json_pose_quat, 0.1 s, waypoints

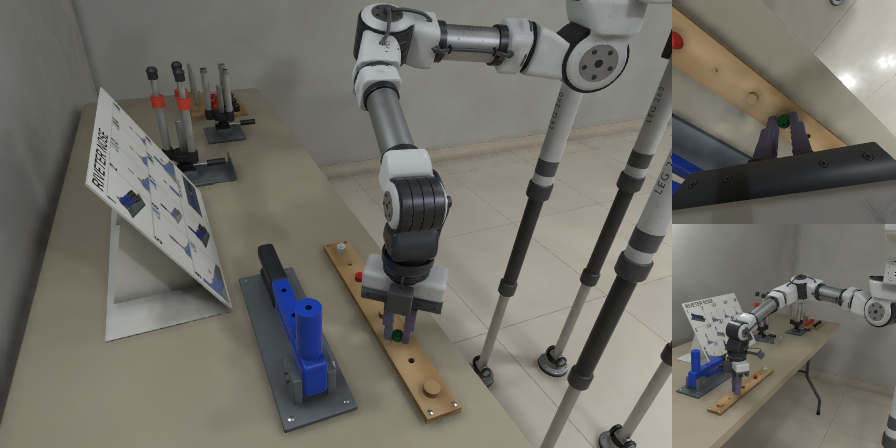R 649 263 786, 0 0 -100, -87 49 0, 17. Base. Camera 856 709 1293, -20 -81 -55, -97 22 2
{"arm": {"position": [0.649, 0.263, 0.786], "rotation": [0.001, 0.503, -0.864, 0.001], "gripper": 0.017}, "base": [0.000, 0.000, 0.000]}

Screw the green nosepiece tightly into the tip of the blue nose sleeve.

{"arm": {"gripper": 0.008}}
